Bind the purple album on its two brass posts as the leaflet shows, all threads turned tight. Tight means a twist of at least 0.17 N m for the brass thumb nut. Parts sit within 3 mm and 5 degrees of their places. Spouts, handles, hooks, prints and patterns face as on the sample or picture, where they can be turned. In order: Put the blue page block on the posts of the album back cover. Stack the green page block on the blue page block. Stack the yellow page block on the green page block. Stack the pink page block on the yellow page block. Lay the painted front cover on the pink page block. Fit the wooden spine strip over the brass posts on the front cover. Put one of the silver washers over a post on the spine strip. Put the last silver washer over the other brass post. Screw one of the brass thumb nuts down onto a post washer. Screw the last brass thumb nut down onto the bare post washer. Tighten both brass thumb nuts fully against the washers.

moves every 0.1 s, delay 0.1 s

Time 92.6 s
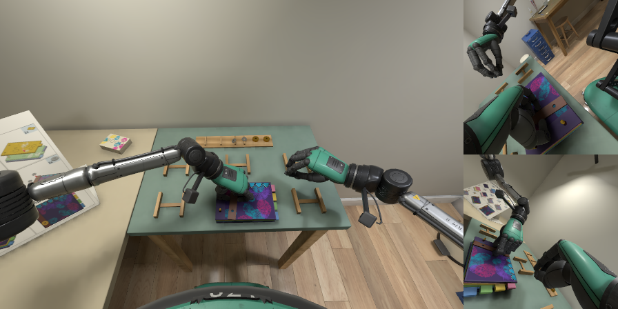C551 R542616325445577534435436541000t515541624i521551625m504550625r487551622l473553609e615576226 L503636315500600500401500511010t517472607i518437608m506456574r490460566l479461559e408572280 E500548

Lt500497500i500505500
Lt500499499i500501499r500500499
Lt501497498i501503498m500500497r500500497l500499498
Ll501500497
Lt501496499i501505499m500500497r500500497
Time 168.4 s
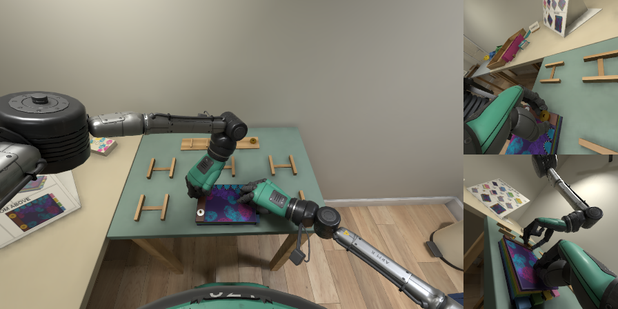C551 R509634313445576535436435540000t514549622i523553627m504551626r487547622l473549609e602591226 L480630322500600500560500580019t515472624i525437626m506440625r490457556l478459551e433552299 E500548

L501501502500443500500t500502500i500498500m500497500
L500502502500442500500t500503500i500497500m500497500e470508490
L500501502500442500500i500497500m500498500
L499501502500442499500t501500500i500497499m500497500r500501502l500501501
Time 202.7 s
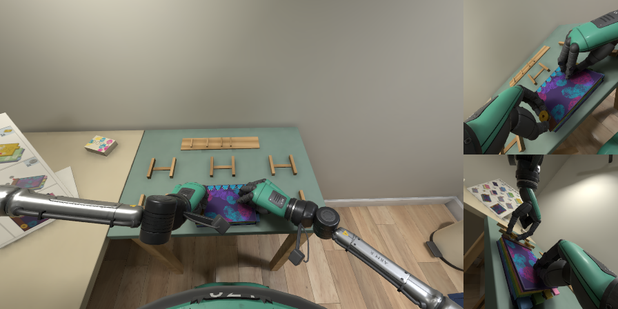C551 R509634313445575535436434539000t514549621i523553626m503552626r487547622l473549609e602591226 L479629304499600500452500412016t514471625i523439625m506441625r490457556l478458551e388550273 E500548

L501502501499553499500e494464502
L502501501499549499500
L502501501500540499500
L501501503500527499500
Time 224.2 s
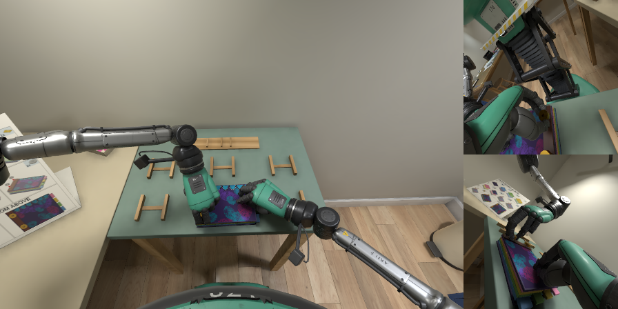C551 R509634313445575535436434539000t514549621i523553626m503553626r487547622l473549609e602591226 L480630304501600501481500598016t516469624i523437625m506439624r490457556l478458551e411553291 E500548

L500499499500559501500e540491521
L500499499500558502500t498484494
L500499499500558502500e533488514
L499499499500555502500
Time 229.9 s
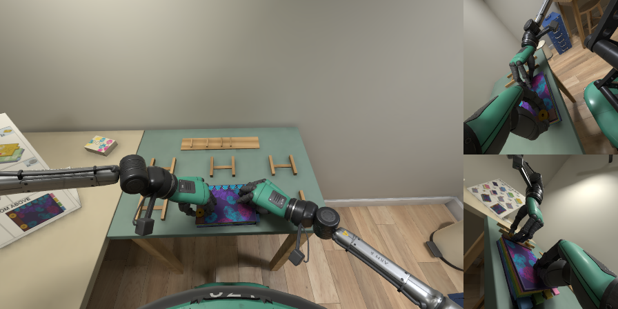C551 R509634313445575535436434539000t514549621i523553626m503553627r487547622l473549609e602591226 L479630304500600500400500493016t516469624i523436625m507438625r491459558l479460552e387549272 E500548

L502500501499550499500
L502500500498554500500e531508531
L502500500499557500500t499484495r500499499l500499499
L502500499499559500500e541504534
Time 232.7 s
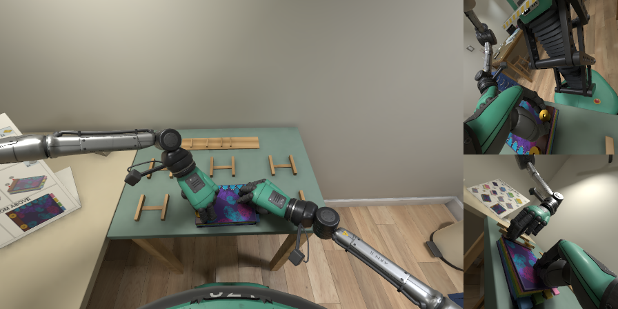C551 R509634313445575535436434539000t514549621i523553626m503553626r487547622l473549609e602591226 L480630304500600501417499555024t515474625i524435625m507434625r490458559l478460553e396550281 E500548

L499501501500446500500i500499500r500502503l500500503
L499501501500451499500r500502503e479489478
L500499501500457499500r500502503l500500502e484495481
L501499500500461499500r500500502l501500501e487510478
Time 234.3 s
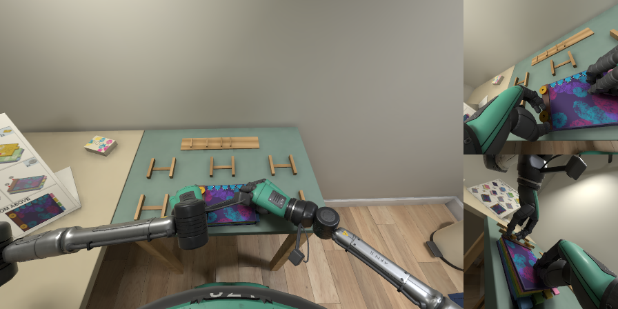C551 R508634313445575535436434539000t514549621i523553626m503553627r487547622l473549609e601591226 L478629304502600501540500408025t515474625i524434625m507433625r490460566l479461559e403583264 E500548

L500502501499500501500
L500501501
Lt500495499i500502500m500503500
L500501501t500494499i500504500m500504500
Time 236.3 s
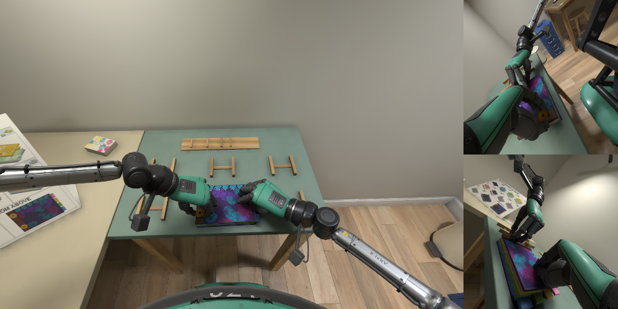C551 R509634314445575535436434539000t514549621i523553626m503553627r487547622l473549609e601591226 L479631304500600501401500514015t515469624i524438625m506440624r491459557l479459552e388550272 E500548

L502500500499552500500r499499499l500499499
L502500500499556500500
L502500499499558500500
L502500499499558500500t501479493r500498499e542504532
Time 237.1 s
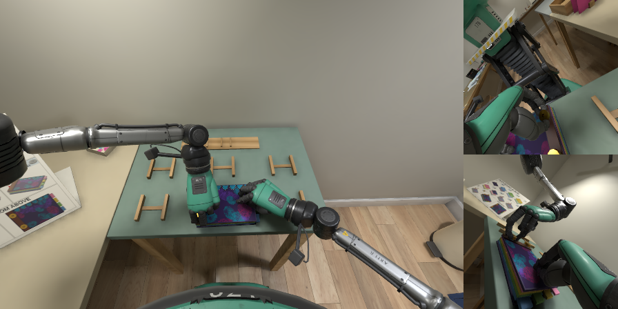C551 R509634313445575535436434539000t514549621i523553626m503553626r487547622l473549609e602591226 L480630303502600501515499599015t516469624i524437625m506440624r490457556l478458551e416552294 E500548

L500499499500558502500e536492516
L499499499500558502500
L499499500500548502500t499479493i498512496m500506498
L500499500500527501500
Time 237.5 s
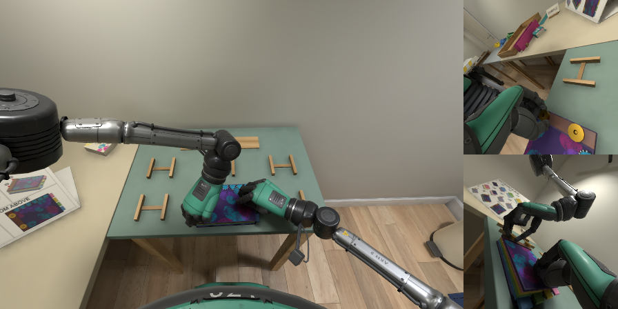C551 R508634313445575535436434539000t514549621i523553626m503553627r487547622l473549609e601591226 L479630303501600500573499569015t516469624i524437625m506440624r490457556l478458551e427549299 E500548

Lt499481493i498511496m500505498
L499499501500502501500t498485495i498510497m500504498
Lt499483494i498511496m500505498
Lt499480493i498512496
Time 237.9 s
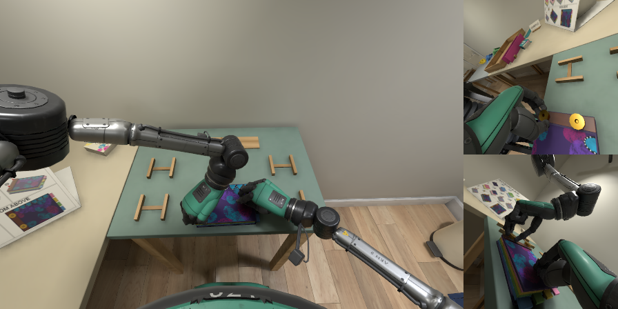C551 R509634313445575535436434539000t514549621i523553626m503553627r487547622l473549609e602591226 L479630303500600500578499562015t515469624i524437625m506440625r490457556l478458551e428548299 E500548

Lt499489497i499507498m500503499
L500498500t500499500i500501500m500501500
L500498500500490500500t500501500i500499500m500499500
L500499501500470500500t500501500i500498500m500498500e488503496
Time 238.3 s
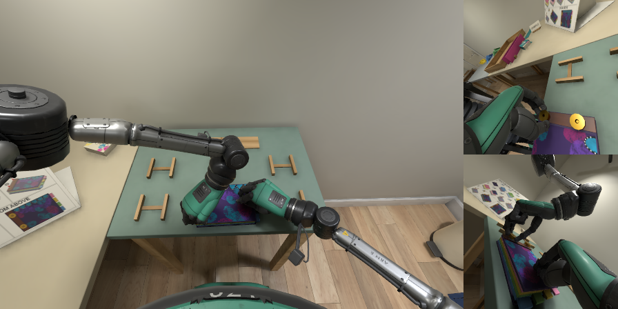C551 R509634313445575535436434539000t514549621i523553626m503553627r487547622l473549609e602591226 L479630303500600501575499566018t516471625i524436626m506440625r490457556l478458551e428549299 E500548

L500500502500453499500t500501500i500498500m500497500
L500500502500446499500t500502500i500497500m500497500e472507489
L500501502499444499500t501505500i500495500m500493500r500501502l500501502
L500501502499444500500t501505499r500502506l500501503e465504483
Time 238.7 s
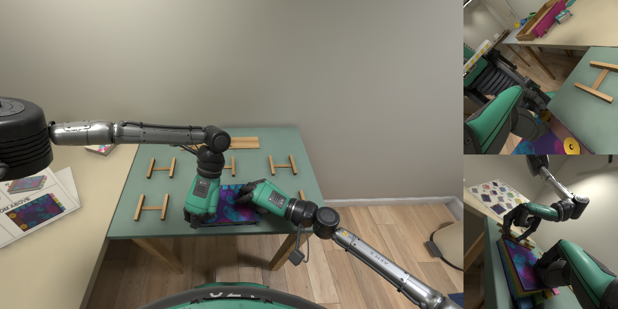C551 R509634313445575535436434539000t514549621i523553626m503553626r487547622l473549609e601591226 L480630303500600500504500600027t515475625i524432625m506434625r490458557l478459552e418552295 E500548

L500501502500444500500t500503500m500495500r500501505l501503504
L500500502500445499500r500501503l501501505
L500501502500445499500t499499500m500499500r500500502e459499473
L500501502500444499500r500500502l500500503
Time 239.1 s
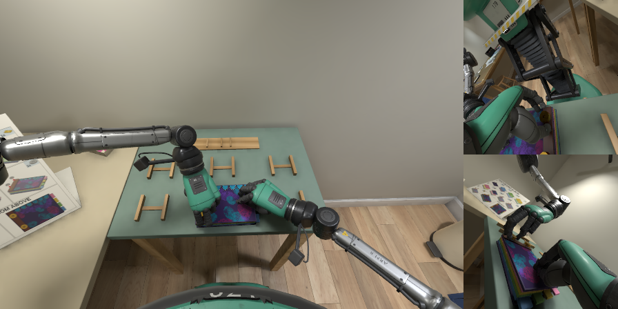C551 R509634313445575535436434539000t514549621i523553626m503553627r487547622l473549609e601591226 L480630303500600500441500581032t515477625i524430625m506431625r490459561l479461557e402552286 E500548

L500501502500444499500t500499500r500500502
L499500502500444499500r500500502l500500502e467491469
L499500502501447500500r500500502
L499500502501452500500r500500502
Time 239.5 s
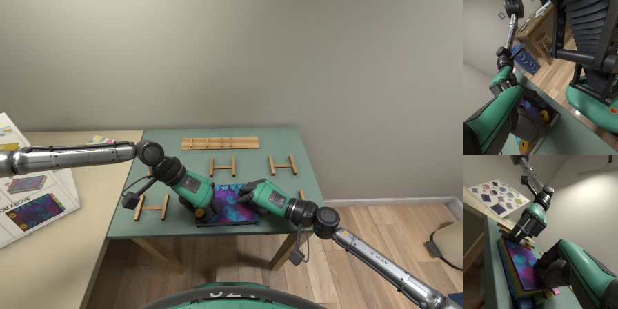C551 R509634313445575535436434539000t514549621i523553626m503553627r487547622l473549609e602591226 L479630304499600500401499516031t515476624i524430625m506430625r490459564l478461559e389549274 E500548

L500500501500457499500e484502477
L501499500500459499500r500501501e487517473
L501500499500459499500e490528470
L499500500501457500500e495533471
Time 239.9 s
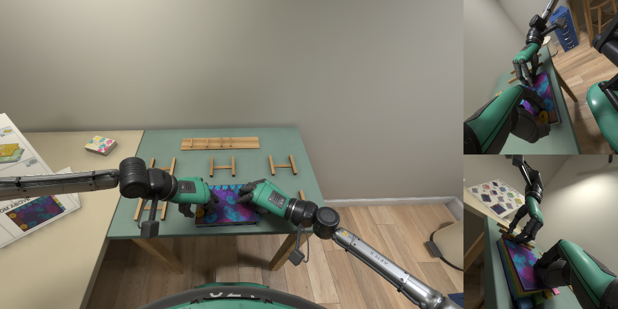C551 R509634313445575535436434539000t514549621i523553626m503553627r487547622l473549609e602591226 L480630304500600499409500458031t515476625i524430625m506430625r490460566l478461559e384554264 E500548

L498501502501452500500
L499500502501448500500
L500499502501446500500
L500499501500445500500
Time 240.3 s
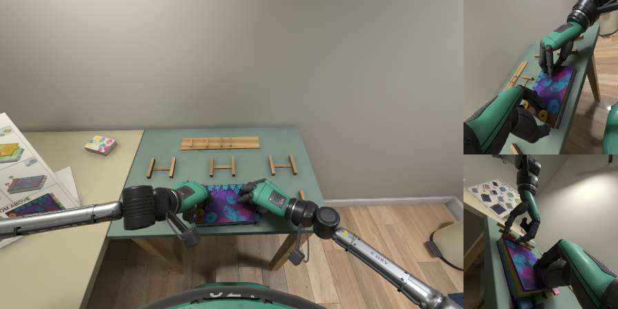C551 R509634313445575535436434539000t514549621i523553626m503553627r487547622l473549609e602591226 L479630304501600500458500409031t515476625i524430625m506430625r490460566l478461559e387567259 E500548

L500500501500444501500e537543510
L500501500500448501500
L501501500500466501500
L500501499
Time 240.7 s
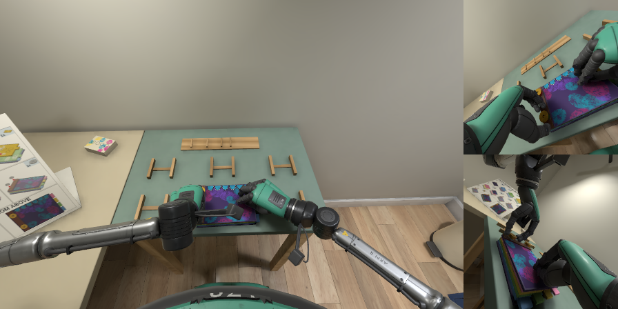C551 R508634313445575535436434539000t514549621i523553626m503553627r487547622l473549609e601591226 L479630304502600501525500403031t515476625i524430625m506430625r490460566l478461559e400582261 E500548

hold
L500501501500500501500
hold
hold
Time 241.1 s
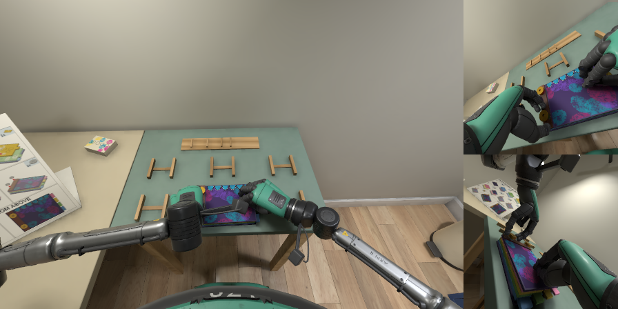C551 R509634313445575535436434539000t514549621i523553626m503553627r487547622l473549609e601591226 L479630304501600501526501403031t515476625i524430625m506430625r490460566l478461559e401583261 E500548

L500502501t500497500i500503500m500502500
L500504502499500500500t500495500i500505500m500505500
Lt500495500i500505500
Lt500495500i500505500m500505500
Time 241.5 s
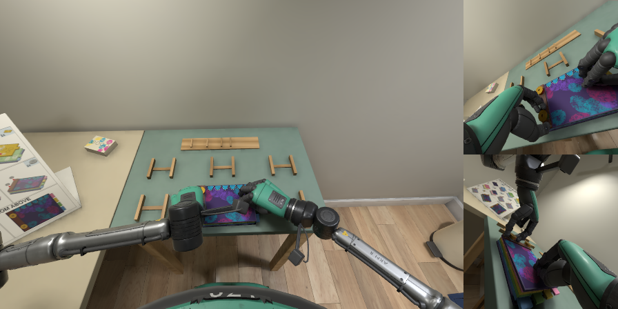C551 R509634313445575535436434539000t514549621i523553626m503553627r487547622l473549609e601591226 L479631304501600500526500403023t515473625i524435625m506435625r490460566l478461559e401583262 E500548

Lt500494500i500505500m500505500
L499501502500501500500i500505500m500505500
L500502502500508500500t500498500i500501500m500501500
L500502502500516500500t501486496i499506498m500505498r500500499l500500499
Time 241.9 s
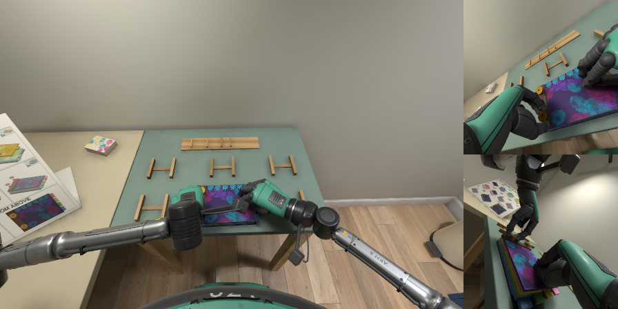C551 R509634313445575535436434539000t514549621i523553626m503553627r487547622l473549609e601591226 L479631304501600500522500402019t515472625i524438626m506438626r490460566l478461559e400582261 E500548

L500502501500520500500t502474490i498511496m500510495r500500497l501500497e483483499
L499502502500521500500t503466485i497515494m499515493
L499501503500521500500i497516494r500500497
L500501503500520500500t500467486i497517493r500500497l501500498
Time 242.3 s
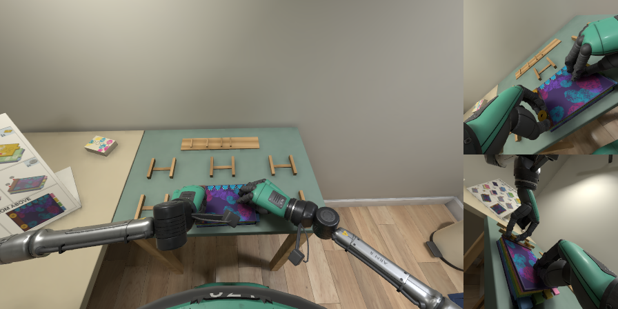C551 R509634314445575535436434539000t514549621i523553626m503553627r487547622l473549609e601591226 L479631304501600500494500400015t519469624i524439625m505440625r490460563l479461557e393576261 E500548

L500501502500513500500t498468486l500500498
L499501502500506500500t496468486r500500497l500500498
Lt495469486i497515494r500500497l500500498
hold
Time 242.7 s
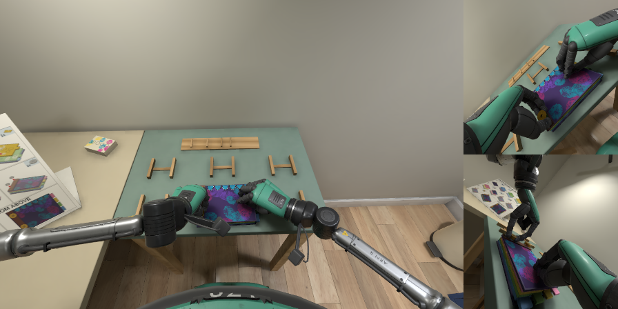C551 R509634313445575535436434539000t514549621i523553626m503553627r487547622l473549609e601591226 L479631304501600500482500402013t521468624i524440625m505440625r490460559l479460554e391573260 E500548

Lt493470487m501513494r500499498l500499498
L499501502
L498501501500502501500
L498501500500509500500t492469486r499499499l500499499
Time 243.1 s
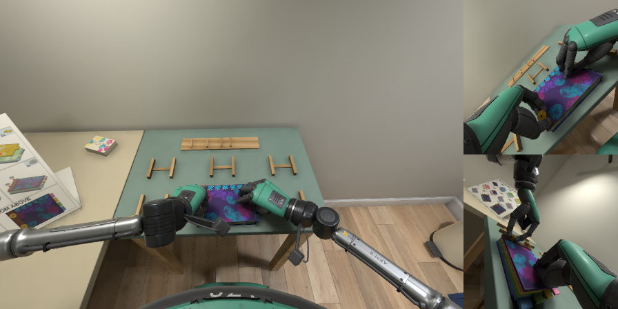C551 R509634313445575535436434539000t514549621i523553626m503553627r487547622l473549609e601591226 L479631304501600500481500402013t521468624i524440625m505439625r491459558l479460552e391573260 E500548

L498501501500515500500
L498501501500512500500t491470486l500499499
Li498515495m500515493r500499499
hold
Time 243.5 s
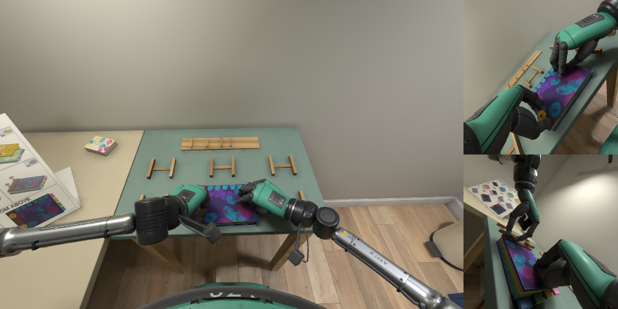C551 R508634313445575535436434539000t514549621i523553626m503553627r487547622l473549609e601591226 L479631303501600500468501405013t519467624i525440625m505438625r490458556l478458551e388570259 E500548

L498501502
hold
Lt497478492i497510497m500512495r500499500
Lt497492498i499503499m500504499
L498500502t500501500i500499500m500499500r500501500
Lt500501500i500499500r500501500
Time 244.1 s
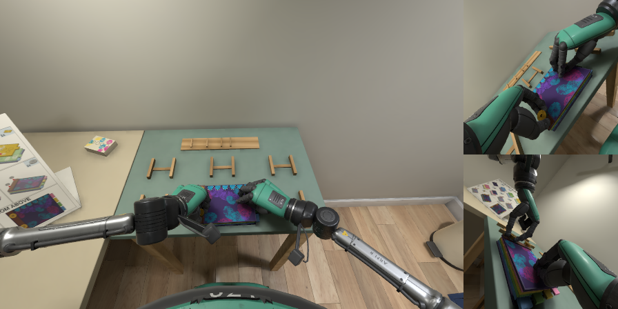C551 R508634313445575535436434539000t514549621i523553626m503553627r487547622l473549609e601591226 L479631304501600501468501405015t519469624i525440626m505438625r490457556l478458551e388570259 E500548

L499500502499498501500t499501500i500499500m500498500
L499501502499485500500t499501500i500498500m500498500
L499501501500471500500t498505499i500494499m500494499r500500501l500501501
L499500500500463500500t497507499i500492499m501494500r500502503l500502504e526527508
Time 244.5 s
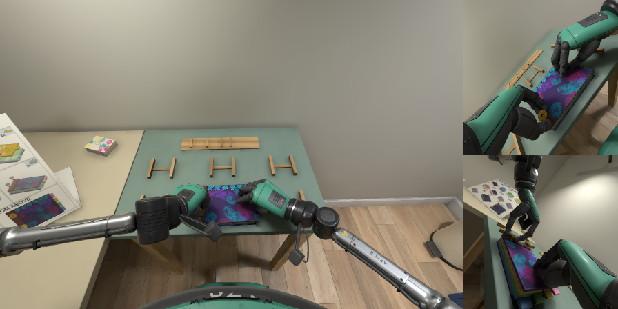C551 R509634313445575535436434539000t514549621i523553626m503553627r487547622l473549609e601591226 L479631304501600500487500401022t518472624i526436626m505434625r490458556l478459551e392574259 E500548

L499500500500464501500t497507500i499492499m501496500r500501506l500501503
L501500501500477501500t498503500i498496500l501501505
Li498500500r500500503l501501504
L500500501500498500500t499499500r500500502l501501504
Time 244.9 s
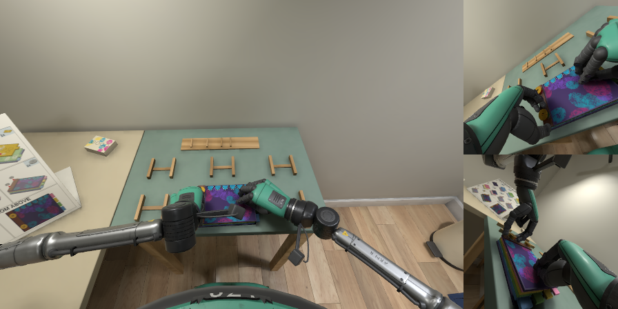C551 R508634313445575535436434539000t514549621i523553626m503553627r487547622l473549609e601591226 L478631303500600500521500402033t516478624i525429625m506430625r490460562l478460556e399582261 E500548

Lr500500502l500500502
Lr500500502l500500502
Lt500498500i500501500m500503500r500500503
L500501503t500496500i500503500m500505500
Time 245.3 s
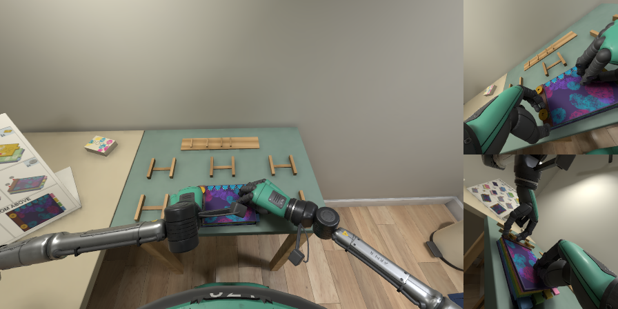C551 R509634313445575535436434539000t514549621i523553626m503553627r487547622l473549609e601591226 L478631303501600500521500402031t515477624i524430625m506431625r490460565l479461559e399582261 E500548

L499502504t500496500m500505500
Lt500496500i500503500m500505500
Lt500501500i500503500m500505500
Li500503501m500505500
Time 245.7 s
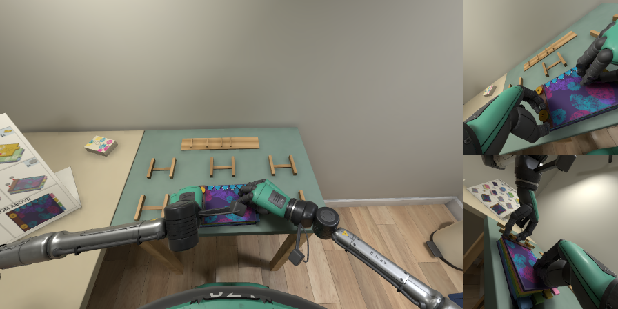C551 R509634313445575535436434539000t514549621i523553626m503553627r487547622l473549609e601591226 L478631304501600500521500402024t515475624i524434625m506437625r490460566l479461560e399581261 E500548

L500501502500502500500i500503501m500505500
L500501502500512500500i500504500m500505500
L500501501500522500500i500506500m500499500
L501501501500528500500i500506500
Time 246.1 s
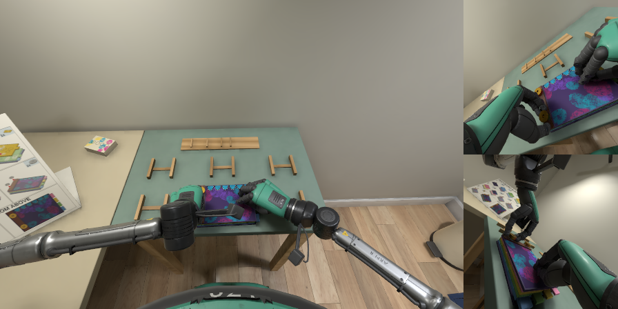C551 R509634313445575535436434539000t514549621i523553626m503553627r487547622l473549609e601591226 L478631304500600501506501400021t515476624i524438626m506441626r490460566l479461560e396578260 E500548

L501501501499529500500t500495499i499502499m500503499
L501502501499529500500t501483496i499507497m500510496r500500498l500500498e481476497
L501502501499527500500t502473491i498512494m499515493r500500497l501500497
L501501500500518499500t503471489i498515494m499515493
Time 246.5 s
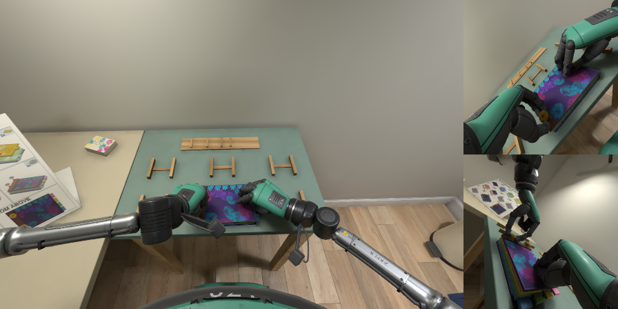C551 R509634313445575535436434539000t514549621i523553626m503553627r487547622l473549609e601591226 L479631305500600500463500407015t516471624i524440625m506444624r490460564l479461558e388569259 E500548

Lt501475491i498513495m499512494r500500497l501499497
Lt501473490i498515495r500500497
Ll500500498
L501501500499502500500t500473490i497515494r500500497l500500498
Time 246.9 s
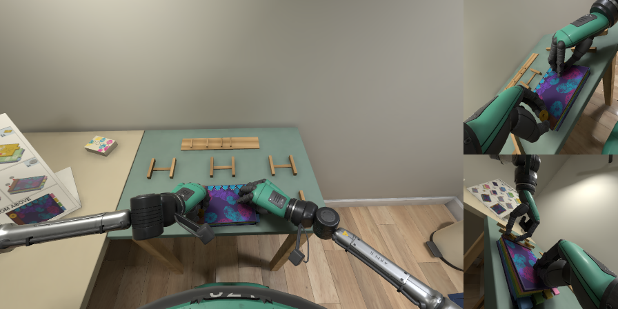C551 R509634313445575535436434539000t514549621i523553626m503553627r487547622l473549609e602591226 L479631304501600501461501408014t517471624i524439625m506444624r490460561l479460555e387568258 E500548

L501501500499511500500m500512494l500500498
L502501501499520500500
L501501501500516500500r500499497l500499498
hold
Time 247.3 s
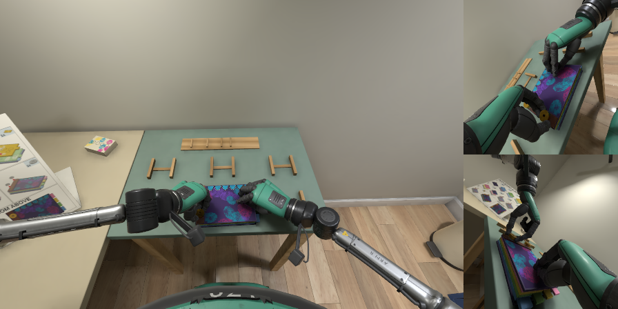C551 R509634313445575535436434539000t514549621i523553626m503553626r487547622l473549609e602591226 L479631305500600501444501417014t519471624i523439625m507446624r490460559l479460553e385564258 E500548

Lt497473489m498509495l500499498
hold
L502501499499502500500t496473489r499499499l500499499
L502501500499512500500
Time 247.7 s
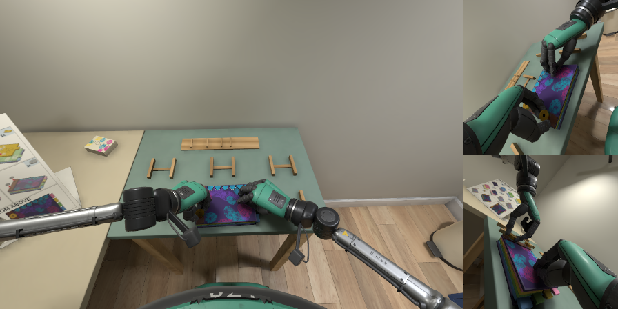C551 R509634313445575535436434539000t514549621i523553626m503553627r487547622l473549609e602591226 L479631305500600501441501419013t518470623i522438625m505446624r490459556l478459551e385564258 E500548

L503501500499520500500
L502501500500516500500t496474490i499517494r500498499
hold
L501501500499502500500
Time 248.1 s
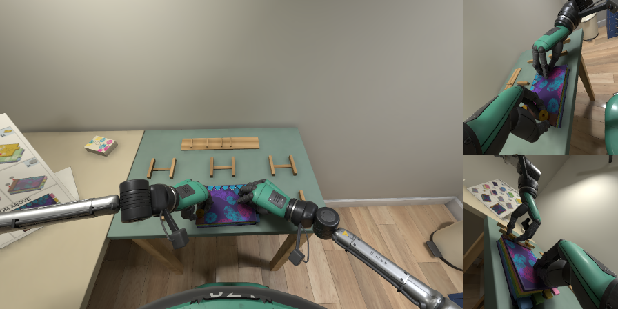C551 R509634313445575535436434539000t514549621i523553626m503553627r487547622l473549609e602591226 L479631304500600501428501430014t515470623i524439625m505444624r490457556l478458551e384561259 E500548

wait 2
L501500500t500480494i498511496m501509496
Lt500493498i499504499m500503499
L501500500t500501500i500499500m499500500
L501500500500497500500i500498500m499499500
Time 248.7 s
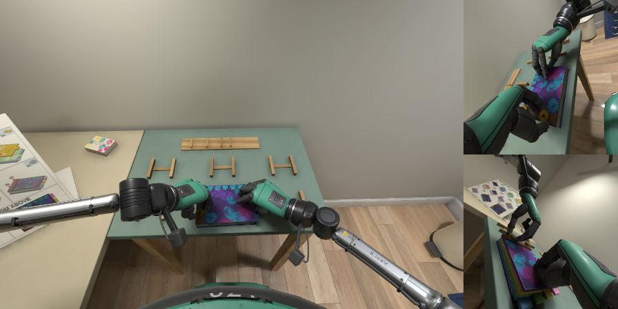C551 R509634313445575535436434539000t514549621i523553626m503553627r487547622l473549609e601591226 L479631304500600500428501431015t514471624i524439625m505444625r490457555l478458551e384561259 E500548

L500500499500481500500t500501500i500498500m500498500
L500500500500464500500t500502500i500498500m500498500e510521500
L500500500500453500500t501505500i500495500m500493500r500501501l500501501
L500500501500451500500t501506500i500494500m501489499r500501502
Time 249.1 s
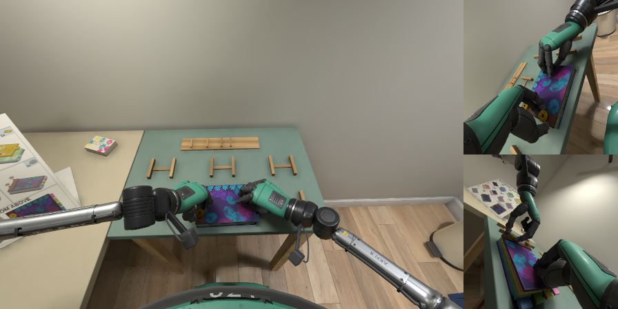C551 R509634313445575535436434539000t514549621i523553626m503553627r487547622l473549609e602591226 L479630304501600500461500408022t514474624i524435625m504439625r490457556l478458551e387568259 E500548

L500500501500451500500t501503500m501488499r500502506l501502505
L500500501500454501500t501500501m502492500r500501504l500501504e535535510
L499500501500469501500m501499501r500501507l501501506
hold
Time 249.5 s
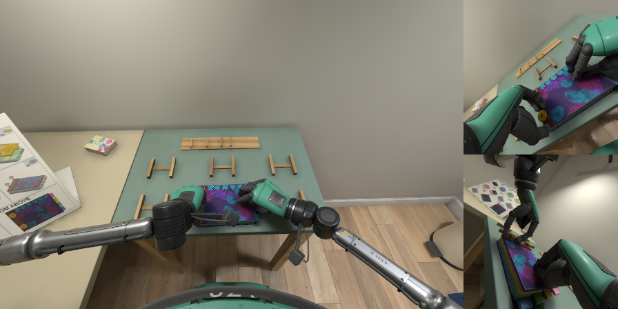C551 R509634313445575535436434539000t514549621i523553626m503553627r487547622l473549609e601591226 L479631303501600500515499401033t515477624i524431625m506428625r490459561l478460555e399581262 E500548

L499500502t500499500r500501505l501501503
L500500502500499501500r500500502
Lm500501500r500500501l500500501
hold
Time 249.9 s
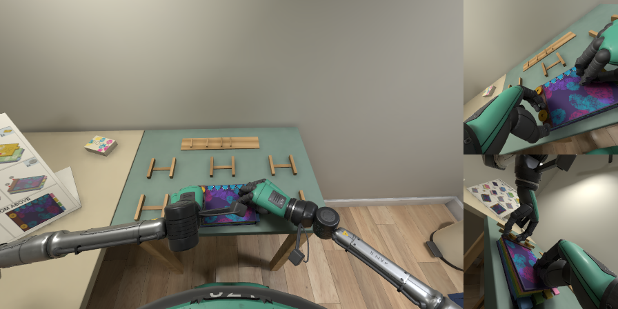C551 R509634313445575535436434539000t514549621i523553626m503553627r487547622l473549609e602591226 L479631304500600500521500402031t515476624i524431625m506430626r490460566l479461559e400582262 E500548

Lt500497500i500503500m500503500
L499500502t500495500i500505500m500505500
L498501503m500505500
Lt500495500i500505500m500505500
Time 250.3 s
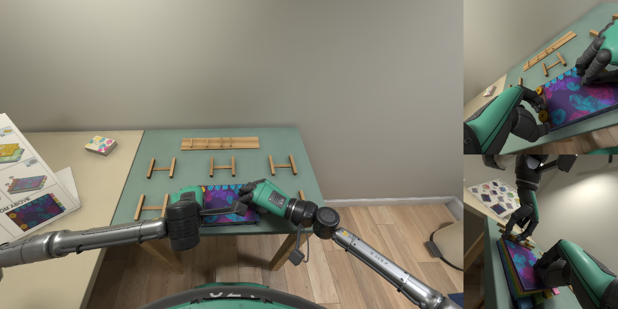C551 R509634313445575535436434539000t514549621i523553626m503553627r487547622l473549609e601591226 L479631304500600500521500402024t515473625i524435625m506434626r490460566l479461559e400581262 E500548

Lt499500500i500505500m500505500
Li500505500m500505500
L499501502500502500500i500505500m500506500
L500501502500511500500i499500500m500506500
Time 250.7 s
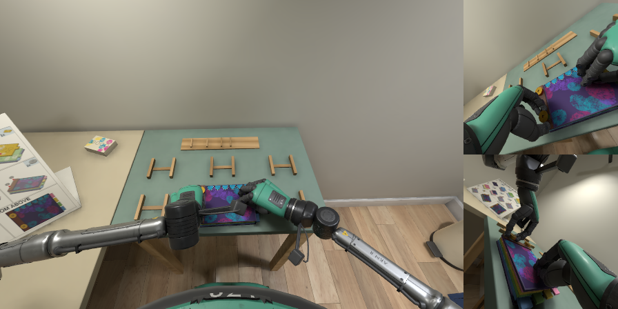C551 R509634313445575535436434539000t514549621i523553626m503553627r487547622l473549609e601591226 L478631304500600500520500402019t515474625i524439626m506440626r490460566l479461559e399581262 E500548

L500502501500522500500t500499500m500506500
L500502501500528500500t500492498i499504498m500502498
L500502501500529500500t501479494i499511497m500506496r500500498l500500498
L501502501500529499500t501469489i498516495m499511493r500500497
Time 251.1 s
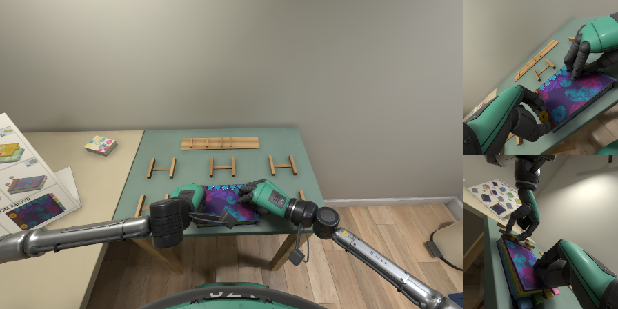C551 R509634313445575535436434539000t514549621i523553626m503553627r487547622l473549609e602591226 L478631305500600500486500401016t517473624i524439625m506443625r490459566l479461559e392574260 E500548

L501501501500528499500t501468488i497517494m499512494l501500497
L501501501499518499500i497517493r500500497
L501501502499508500500t498469488i497518493r500500497l501499498
Ll501499498
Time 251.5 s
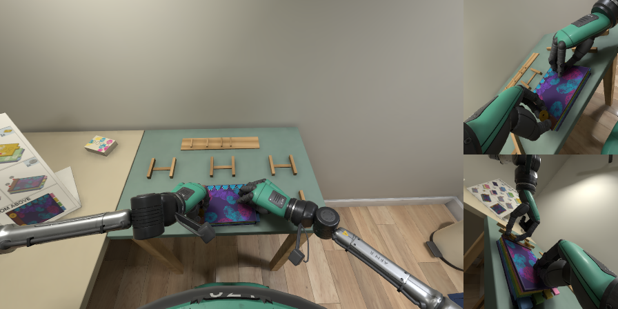C551 R509634313445575535436434539000t514549621i523553626m503553627r487547622l473549609e602591226 L479631305501600500461500408012t520471624i525440626m504446624r490460562l479461556e387568258 E500548

Lt496469487r500500497l500500498
L501501502500502500500l500500498
L501501502500511500500e495490502
L501501502500519500500t495470487r500499497l500499498
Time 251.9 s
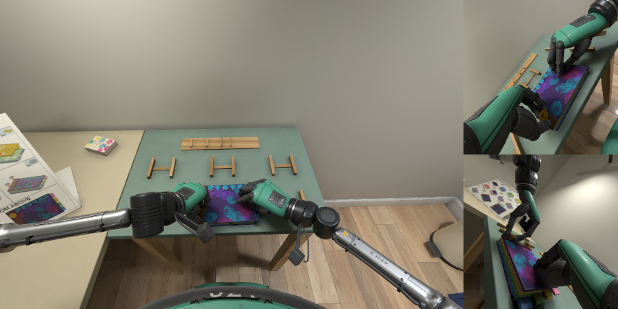C551 R509634314445575535436434539000t514549621i523553626m503553627r487547622l473549609e602591226 L479631304500600500455500411012t520470624i526441626m504446624r490460559l479460553e387567259 E500548

L501501502500516500500
Lt493471488i494518493l500499498
hold
Lt492471488r499499499l500499499
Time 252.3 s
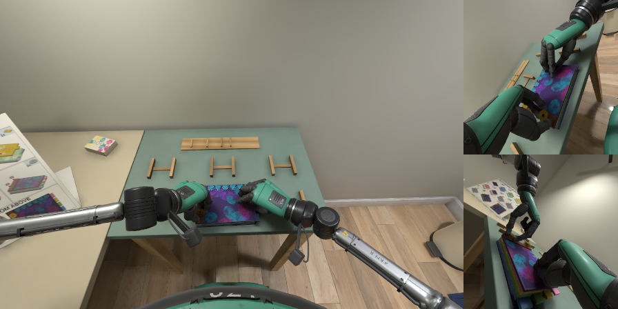C551 R509634313445575535436434539000t514549621i523553626m503553627r487547622l473549609e602591226 L479631304500600500444500417012t520470624i524439626m504446624r491459557l478459551e385564259 E500548

L501501502500503500500
L501501502500512500500
L501501502500520500500t491471488i497519492r500499500
L501501502500516500500
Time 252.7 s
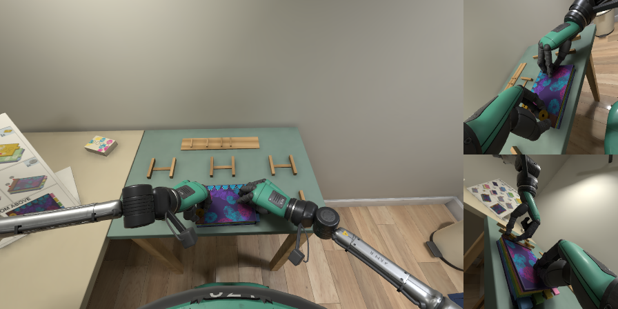C551 R509634314445575535436434539000t514549621i523553626m503553627r487547622l473549609e602591226 L479631304500600500432500426012t521470624i524439626m504446624r490458556l478458551e384562259 E500548

Lt489471488i497520492m502509496
L501501502499502500500
hold
Lt489470487i495518492m500508496
